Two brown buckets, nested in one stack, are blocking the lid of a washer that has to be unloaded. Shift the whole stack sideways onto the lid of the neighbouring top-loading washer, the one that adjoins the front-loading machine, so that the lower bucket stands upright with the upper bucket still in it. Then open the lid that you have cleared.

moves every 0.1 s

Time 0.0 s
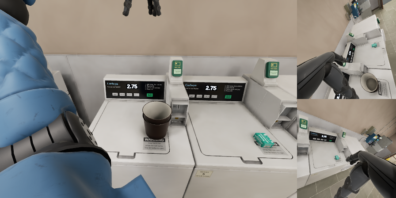C534 R560504288500600500581500559096t517487622i529606624m506607625r482607621e575478205 L495499373500600500420500440096t517513622i529394623m506393625r482393621e423497328

R500499498 L500498498
Lt500501499i500498499
Lt500508497i501491496m500495498r500498499
Lt500516492i502484491m500490494r499492495
Lt500520488i502479485m500481487r498485490
Lt500517488i502483487m500481486r498483488
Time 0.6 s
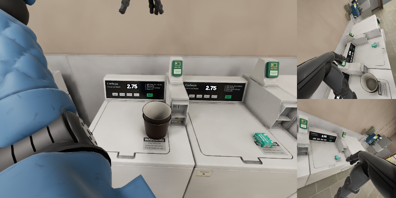C534 R560504288500600500581500559096t517487622i529606624m506607625r482607621e575478205 L495499373500600500420499440096t517527615i531380617m506383619r481385616e423497328

hold
Lt500504495i501495494m500493494r499492494
Lr499494495
hold
L498500500500501499500
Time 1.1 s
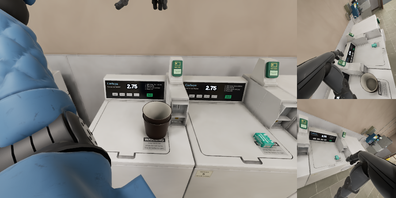C534 R560504288500600500581500559096t517487622i529606624m506607625r482607621e575478205 L495499373500600500420499440096t517536607i532370606m506369607r480370605e423497328

L495502504500502499500
L490506513499504497500t500501499
L485511522499506495500
L480518530498508493500
L476523535497510491500
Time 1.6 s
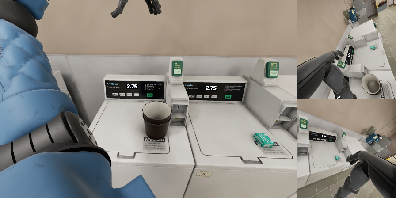C534 R560504288500600500581500559096t517487622i529606624m506607625r482607621e575478205 L489505383507600497415505448096t517536607i532370606m506369607r479369604e421506334

L475528537497510490500
L477532535496508490500
L479536532495506489500
L480539529494505488500
L481543525493503487500
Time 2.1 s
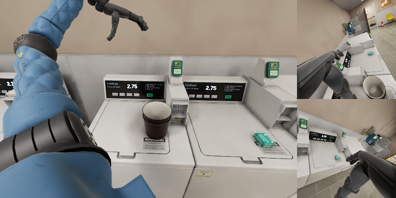C534 R560504287500600500581500559096t517487622i529606624m506607625r482607621e575478205 L478524402527595485411519460096t517536607i532370606m506369607r479369604e421524342

L483546521492501487500
L487549515491499487500
L491552510490496487500
L495552504489495487500
L497551499488493488500
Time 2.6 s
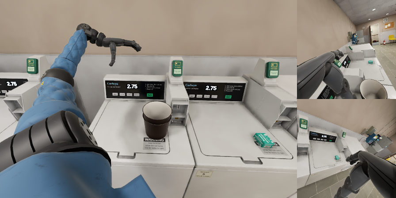C534 R560504287500600500581500559096t517487622i529606624m506607625r482607621e575478205 L472551411551581471419534452096t517536607i532370606m506369607r479369604e423553346

L499551494488492490500e504559488
L500550490488491491500
L501547488489490491500
L503546487489490490500
L504546486488490491500
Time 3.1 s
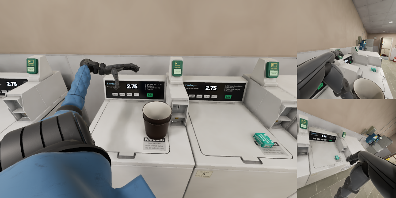C534 R560504287500600500580500559096t517487622i529606624m506607625r482607621e575478205 L473578407571562466437535431096t517536607i532370606m506369607r479369604e425584336

L505547486488490491500
L505546486488490491500
L505546485488490491500e506532470
L505546485488490491500
L505546485488490491500
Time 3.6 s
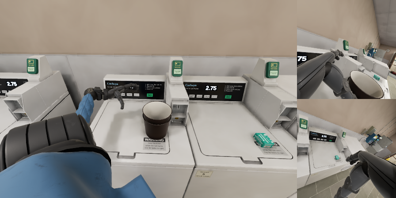C534 R560504287500600500581500559096t517487622i529606624m506607625r482607621e575478205 L477604400586540469457526413096t517536607i532370606m506369607r479369604e429604319

L505546485489490491500
L505546485489490491500
L505546485488490492500
L505546486488490492500
L505542486489491492500
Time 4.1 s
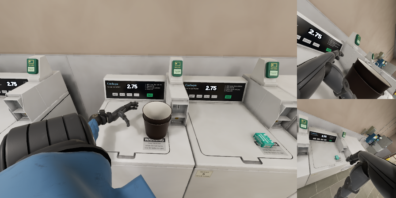C534 R560504288500600500581500559096t517487622i529606624m506607625r482607621e575479205 L480630393596519481478510403096t517536607i532370606m506369607r479369604e438616304

L505536488491492493500
L504526491494494495500
L502516493496496497500
L501507496
L500501498499499500500
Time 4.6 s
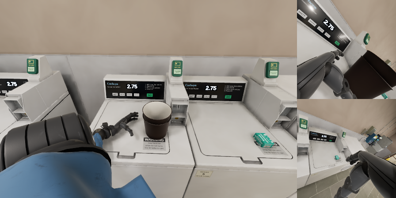C534 R560504288500600500581500559096t517487622i529606624m506607625r482607621e575479205 L482643390599509489489501401096t517536607i532370606m506369607r479369604e444620298

hold
hold
hold
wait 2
L499497498
L499496497
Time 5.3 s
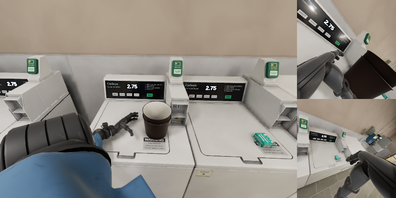C534 R560504288500600500581500559096t517487622i529606624m506607625r482607621e575479205 L482642389599509489489500401096t517536607i532370606m506369607r479369604e443620298

hold
hold
hold
L504499499
L510500498
L519502497
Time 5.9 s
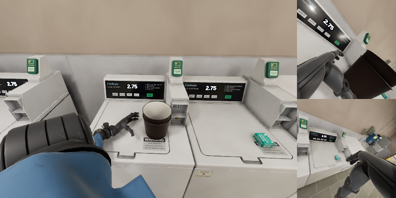C534 R560504288500600500581500559096t517487622i529606624m506607625r482607621e575479205 L484643389599509489489500401096t517536607i532370606m506369607r479369604e444621297

L527503497
L530502497
L529501496
L525501496
L523500496
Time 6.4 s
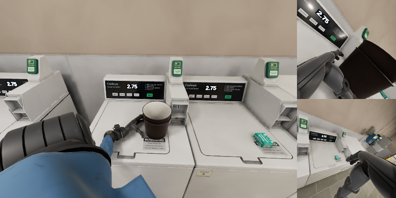C534 R560504288500600500581500559096t517487622i529606624m506607625r482607621e575479205 L498645388599509489489500401096t517536607i532370606m506369607r479369604e452623295

L522499496
L522498496t500497502i500503503m500503503r500503503
L517497497t500495504i499505505m500505505r501505505
L512498497t500495504i500501501m500505505r501506505
Lt500496505m500506504r501506505
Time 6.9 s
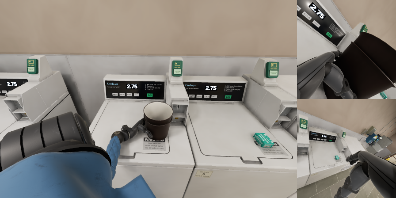C534 R560504288500600500581500559096t517487622i529606624m506607625r482607621e575478205 L508645387599509489489500401096t517532610i532372608m506373612r480374608e457624293

Lt500499502m500506504r501506504
Lt500498501i500504503m500502501
Lt500497500m500502500
Lt500495502i500506504m500502501r500502501
Li500503502m500503501
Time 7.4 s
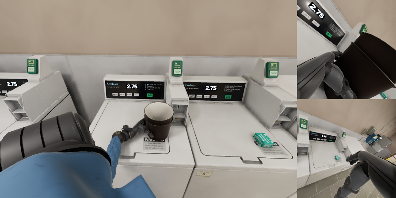C534 R560504288500600500581500559096t517487622i529606624m506607625r482607621e575478205 L509645387599509489489500401096t517530611i531374609m506375613r481379612e457624293

L501498499
Lr500501501e488499503
Le477497504
Lm500502501e474495505
Le476494506
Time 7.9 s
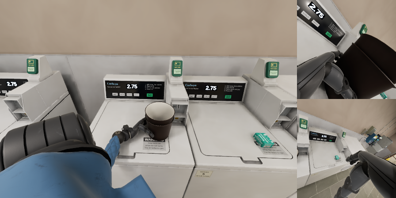C534 R560504288500600500581500559096t517487622i529606624m506607625r482607621e575478205 L509645387599509489489500401096t517528613i531375610m506377614r481380613e449622294

Le477493507
L500498499e479493508
L500498498e481493508
L501498495e488496502
L504498490500499499500e495500493
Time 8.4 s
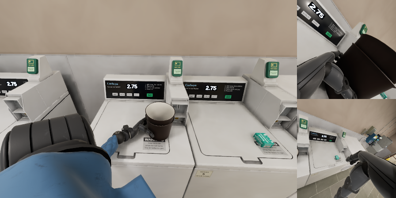C534 R560504288500600500581500559096t517487622i529606624m506607625r482607621e575479205 L509645386599509489489500401096t517527613i531375610m506377614r481381613e439619297

L509498481499498499500e498504483
L515498474498497500500m500502501
L522498470497496500500r500501501
L528497470497494500500
L533497474496493500500r500502501e502502481
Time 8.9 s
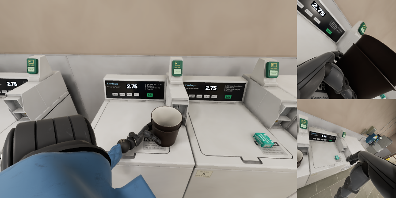C534 R560503288500600500581500559096t517487622i529606624m506607625r482607621e575478205 L519644374600508497497496400096t517527613i531376611m506377614r481380614e439621284

L536496479494493500500i500502502
L538496485494492500500
L539496490494492499500t500499501r500502501
L537495494494493499500t501499502i500501501
L531496496495494500500t500498502i500501500
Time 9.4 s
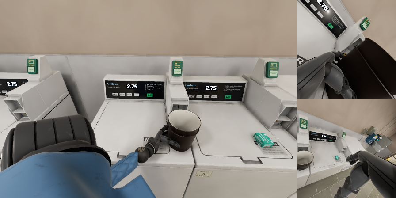C534 R560504288500600500581500559096t517487622i529606624m506607625r482607621e575479206 L539643367599508510511485402096t516527614i531378613m506379615r481381614e440621287

L521497498496495500500
L512498499497497500500i500501501m500501501
L505498499
Lt501499501
L500499499t501498502
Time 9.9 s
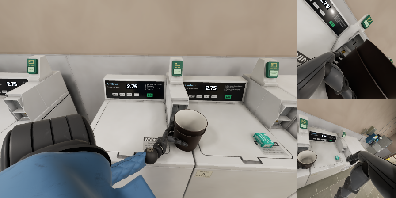C534 R560504288500600500581500559096t517487622i529606624m506607625r482607621e575478206 L545643367598509515516481403096t516526615i531379614m506379616r481381614e441621293

Li500501500
hold
Lt500499501i500501501m500501501e498499505
L500498498t500499501i500501501m500502501e496497510
Le495495512
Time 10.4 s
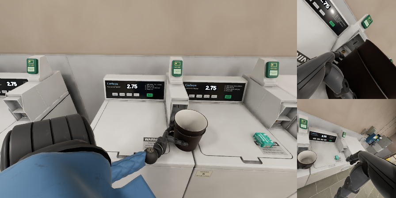C534 R560504288500600500581500559096t517487622i529606624m506607625r482607621e575479206 L545643367598509515516481403096t517522618i531380615m506380616r481381614e440620295

L501499498501500500500t500503498i500499498m500498498r500498498
L501500498503500500500t500510494i501494495m500493495r500497497e504502496
R500499497 L502500497506500500500t500513490i501490492m500489492r499490492
L502501496508500501500t500511490m500491493r499490492
L502503495509500502500r499492493
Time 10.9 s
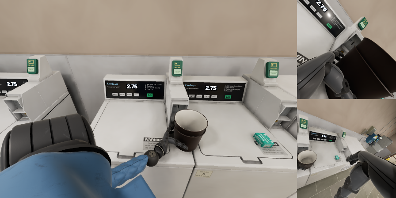C534 R560504288500600500581500559096t517487622i529606624m506607625r482607621e575478206 L546644366598508516516491402096t517536608i532371607m506370608r480372606e443622291

L503504496509500502500m500498498
L504502497507500501500
L505500498505500501500
L508499499
L511498499
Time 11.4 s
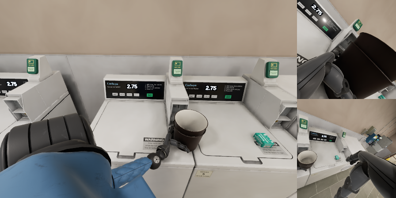C534 R560504288500600500581500559096t517487622i529606624m506607625r482607621e575478206 L550645366598509517517500401096t517537606i532370606m506369607r480370604e446622293

L511498498
L509498499
L505499499
hold
hold
Lt500498501m500502502r500502502
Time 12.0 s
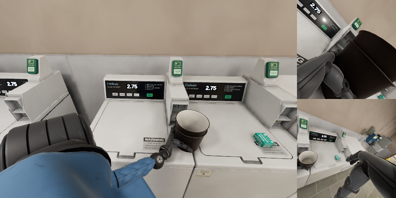C534 R560504288500600500581500559096t517487622i529606624m506607625r482607621e575478206 L553645366598509517517500401096t517537606i532369605m506369607r480370604e449623293

Lt500495504m500505505r501505505
hold
Lt500495504m500501500r500504504
Lt500499501i500503502m500502500r500503503
Lt500498501i500504503m500503501
Lt500498501i500505503m500504502r500502501
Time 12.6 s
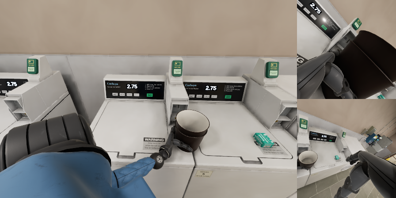C534 R560504288500600500581500559096t517487622i529606624m506607625r482607621e575478206 L553645366598509517517500401096t517534609i532370606m506372610r480376610e449623293

Li500504503r500502501
Lt500497502
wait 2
L501498498499500500500
L501497499497500499500
L500496501494500499500e505502492
L500495502492500499500e504502493
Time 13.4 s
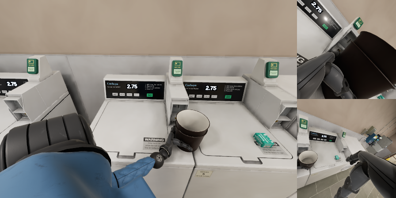C534 R560504288500600500581500559096t517487622i529606624m506607625r482607621e575478206 L552645367598509517517496402096t516533609i532372608m506373611r480376610e450623290

L500494502491500498500e498500502
L499494502491501498500i500501500e490496515
L499496501493501499500t502497502m500502502e488494519
L499498501495500499500t501496502i500501501
Lt500497502m500501501
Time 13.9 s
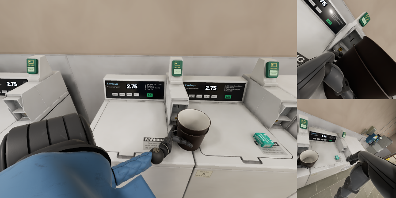C534 R560504288500600500581500559096t517487622i529606624m506607625r482607621e575478206 L552643368598508515516482403096t517532610i531374608m506375612r480376610e447622295

L500498499499500500500t500497502i500502502
Lt500497502i500502502m500502501
Lt501497502r500502501
Li500501501
L504498499i500501501m500503502
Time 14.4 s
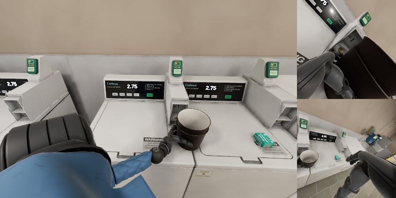C534 R560504288500600500581500559096t517487622i529606624m506607625r482607621e575478206 L552643368598509515517481403096t516529611i531376611m506375613r480376610e446621296

L510498498
L517498498i500501501
L523499498t500498502i500501501
L530499497501500500500
L534499496
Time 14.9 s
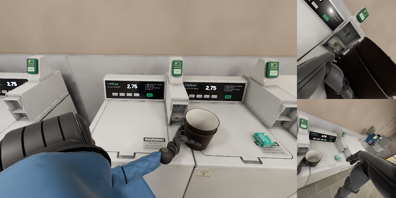C534 R560504288500600500581500559096t517487622i529606624m506607625r482607621e575478206 L564643368598508515517482403096t517528613i531377612m506376614r480377611e455623297

L537499498502500501500t500499501i500501500m500503501
L538500501503500501500e537497509
L539500505504500501500t500499501i500501500e536493518
L538500508505500501500m500502501e536488525
L537501510506500501500e537484527
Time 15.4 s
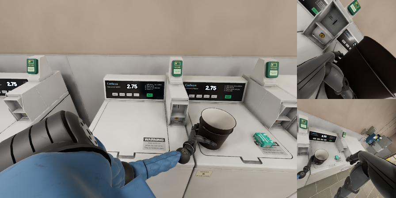C534 R560504288500600500581500559096t517487622i529606624m506607625r482607621e574478206 L585644370598508516517490402096t517527614i531378612m506378614r480378611e475620303

L535501511506500501500e541481524
L534500511506500501500
L532500509505500501500
L523500506503500501500
L514499503502500501500t500500499m500499500
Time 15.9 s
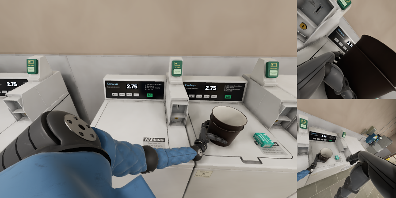C534 R560504288500600500581500559096t517487622i529606624m506607625r482607621e574478205 L601645376598508517517499401096t517527614i531378612m506379615r480378611e496609313

L506499501i500499499m500498499r500498499
Lt500501498i500498498m500497498r500497498
Lt500503497i500497497m500497497r500496497
Lt500506495i500496497m500493494r499494494
Lt500508494i500496497r499494495
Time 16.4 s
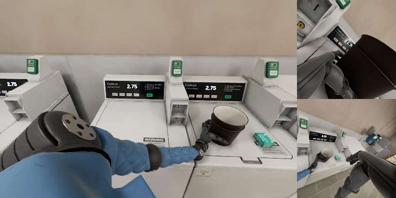C534 R560504287500600500581500559096t517487622i529606624m506607625r482607621e574478205 L602645376598508517517500401096t517532609i531374609m506373610r480372606e500607313

Lt500506496i500496498m500495496
hold
L497498497i500498499
L492497496
L484496495
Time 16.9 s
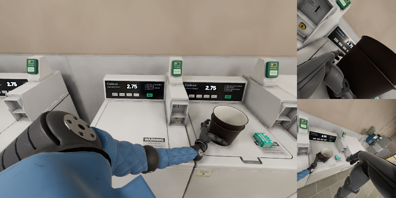C534 R560504287500600500581500559096t517487622i529606624m506607625r482607621e574478205 L600644376598509517517500401096t516537606i532370607m506369607r480369604e497609313

L474494492
L466493489
L462492488501501501500
L463492489503502503500e455513492
L466493492505504505500
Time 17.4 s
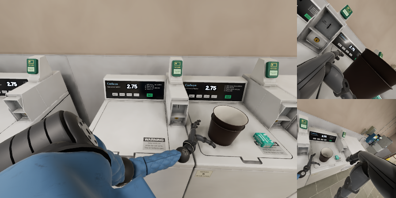C534 R560504287500600500581500559096t517487622i529606624m506607625r482607621e574478206 L582642371598512515515503401096t516537606i532370607m506369607r480369604e475619307

L469495495507506508500
L472495497509507510500
L474495498510508512500
L475496498510509512500
L475496497510509512500
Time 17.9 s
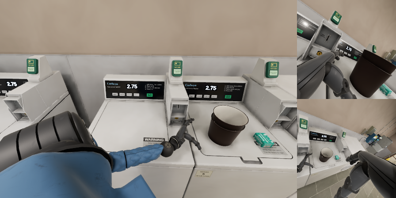C534 R560504288500600500581500559096t517487622i529606624m506607625r482607621e574478205 L567641369595531504498521402096t516537606i532370606m506369607r480369604e454617312

L475496497510508513500
L475496498510508513500
L475497497510509512500
L475496497509509512500
L475496497509509513500
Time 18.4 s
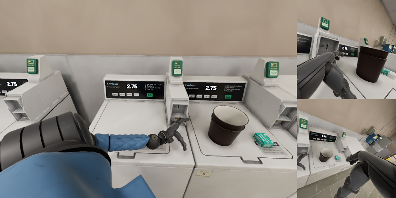C534 R560504288500600500581500559096t517487622i529606624m506607625r482607621e575478205 L553641368585553498476535410096t516537606i532370606m506369607r480369604e437604325

L476496497510508513500
L476497497510508512500
L476497497510509512500
L476497496510509513500
L476497496509509513500
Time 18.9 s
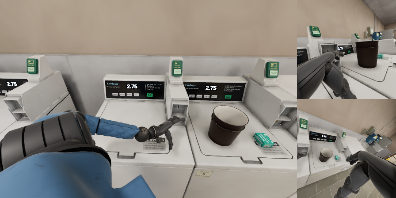C534 R560504287500600500581500559096t517487622i529606624m506607625r482607621e575478205 L539641367569572497453542423096t516537606i532370606m506369607r480369604e427586336

L475497497509509513500
L475497497510508513500
L476497496510508512500
L475497495509509512500
L475497495509509513500
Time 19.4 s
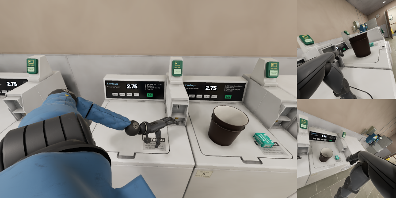C534 R560504287500600500581500559096t517487622i529606624m506607625r482607621e575478205 L524640365550587502431541440096t516537606i532370606m506369607r480369604e421567342

L475498496510509513500
L474498495510509513500
L474498494509509513500
L474498494509509512500
L473498493509509512500
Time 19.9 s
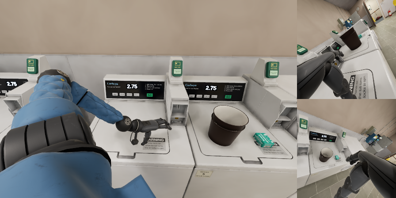C534 R560504287500600500581500559096t517487622i529606624m506607625r482607621e575478205 L509640364529595512414531460096t516537606i532370606m506369607r480369604e420549345

L472498493509509513500
L471499492509509513500
L470499491509509513500
L469499491509509513500
L468499490508509513500
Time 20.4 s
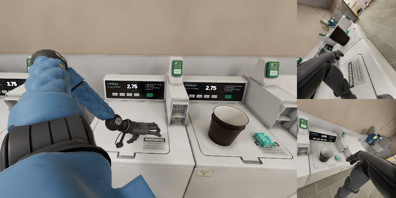C534 R560504287500600500581500559096t517487622i529606624m506607625r482607621e575478205 L492640360509596525403514480096t516537606i532370606m506369607r480369604e422534346

L467499489508510513500
L466500487508510513500
L465500486508510513500
L463500486507510513500
L463500486507510513500
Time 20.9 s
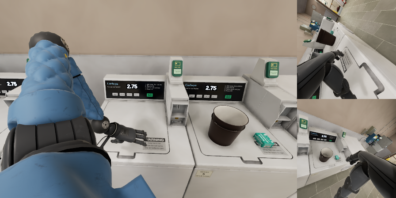C534 R560504287500600500581500559096t517487622i529606624m506607625r482607621e575478205 L472641354492592539400491500096t516537606i532370606m506369607r480369604e428522346

L463500485507510513500
L466500486506509512500
L471501488505507510500
L479503491504505508500
L487505494503503505500
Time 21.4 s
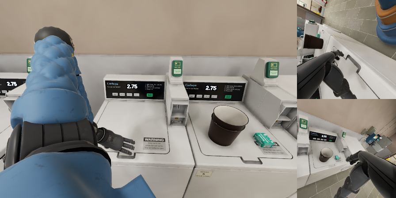C534 R560504287500600500581500559096t517487622i529606624m506607625r482607621e575478205 L457642349481585550405472512096t516537606i532370606m506369607r480369604e432519347

L494506496
L498503498500501501500
hold
hold
hold
Li500501501
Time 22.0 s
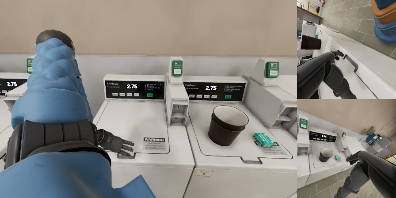C534 R560504287500600500581500559096t517487622i529606624m506607625r482607621e575478205 L456644349481584550405471513096t516537606i532370607m506369607r480369604e432521347

Lt500496504i499506506m500515506r501507503
Lt500489509i498514512m500551505r504541510
Lt501481514i498520515m500578482r507578492
Lt500482511i498516510m500566466r506578463
Lt500487507i499512507m500536464r503548454
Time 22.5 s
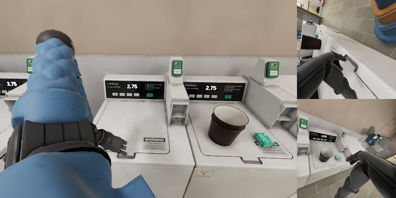C534 R560504287500600500581500559096t517487622i529606624m506607625r482607621e575478205 L456644349481584550405471513081t517518620i529390622m506450588r487454587e432521347

Lt500493503r501515469
Lm500503492
Lr500500497
hold
Lr500500499
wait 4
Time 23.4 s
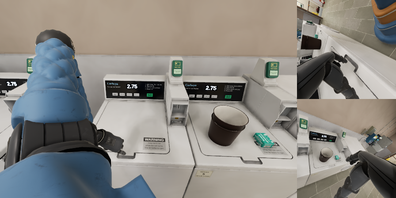C534 R560504287500600500581500559096t517487622i529606624m506607625r482607621e575478205 L456644349481584550405471513071t517513622i529396624m506456575r487460567e432521347

L497502496
L496506495
L497511497
L499513500
L500512502
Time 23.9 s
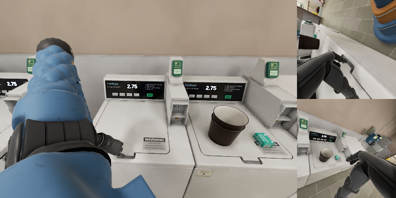C534 R560504287500600500581500559096t517487622i529606624m506607625r482607621e575478205 L455649348481584550405471513071t517513622i529396624m506456575r487460567e429526348

L500511502501499500500
L500509502502499500500
L499505501503500499500
L499502501504500499500
L500501501505500499500
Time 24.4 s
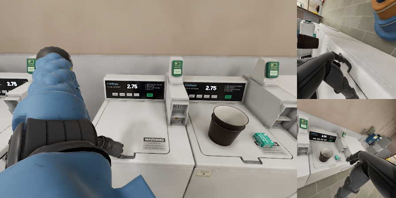C534 R560504287500600500581500559096t517487622i529606624m506607625r482607621e575478205 L454653350482582554405471511071t517513622i529395624m506456575r487460567e426532348

L500501502505500498500
L499500503506500498500
L499500503508499498500
L500500503510499498500i500499500
L500501503513499497500
